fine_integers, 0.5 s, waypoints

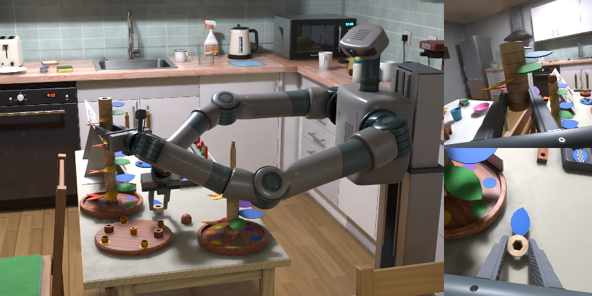R 754 -146 38, 4 -54 -84, -100 -8 0, 39. L 917 60 379, 47 -88 1, -88 -47 0, 39. Base. Camera 866 1934 868, -16 -95 -29, -99 16 0
75434,-14630,3810,19722,-18283,5861,3887,91666,5995,37927,15578,-9264,15660,3887,0,0,0

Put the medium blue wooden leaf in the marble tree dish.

65917,-17302,19885,14602,-21869,4274,2687,91656,5980,37949,15581,-9264,15663,2696,-1,10,2
